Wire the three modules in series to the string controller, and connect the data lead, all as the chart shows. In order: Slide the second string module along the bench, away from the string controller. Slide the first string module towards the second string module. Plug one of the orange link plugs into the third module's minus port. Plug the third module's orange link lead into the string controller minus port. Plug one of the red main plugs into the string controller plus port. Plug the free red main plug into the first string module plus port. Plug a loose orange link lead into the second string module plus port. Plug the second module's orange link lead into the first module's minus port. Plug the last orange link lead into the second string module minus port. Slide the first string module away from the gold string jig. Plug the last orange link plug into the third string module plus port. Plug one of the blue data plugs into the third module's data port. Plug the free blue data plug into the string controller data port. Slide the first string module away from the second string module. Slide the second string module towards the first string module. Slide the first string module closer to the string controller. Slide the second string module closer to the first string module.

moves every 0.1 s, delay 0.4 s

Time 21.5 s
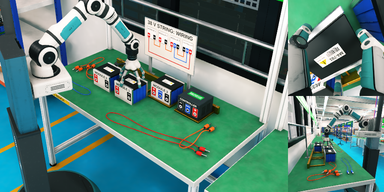C534 R485824787500600501570499571137t500405644i580475648m535558652r467558652l407471642e432683743

Rt500495497m512512492r486512492l491497494
Rm508508494r492508494
Rr496504497l501500500
Rt500501500r498502498l502500501
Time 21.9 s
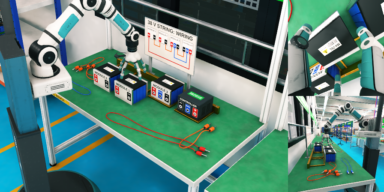C534 R486811788500600500570500571156t500404644i585472646m545568650r456568650l403468638e428678741

R500499498l502501501
R500499497l502501501
Rr499500500l502501502
Rl503501502
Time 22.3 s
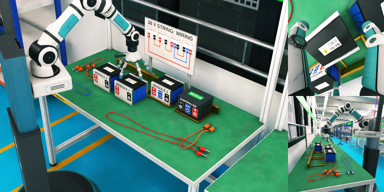C534 R486811788500600500570500571158t500399640i595469641m558580641r443580641l395466633e428678741

Rl503501502
Rl503501502
Rt500506504i497502502m498497502r502497502l505502504
Rt500530513i484507509m488484510r512485509l518507512
Rt500563516i462515515m475466515r526468515l547520519
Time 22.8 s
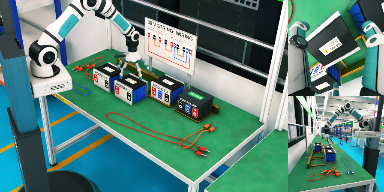C534 R486811788500600500570500571158t500400640i595469641m558581641r441581641l398467635e428678741

Rt500589503i441523513m463450513r539450513l559525517
Rt500598478i447521508m468456507r535456508l555523509
Rm478470501
Rt500535480i484506499m490487500r510487499l516507500
Rt500509493i493502498m496494499l507503499
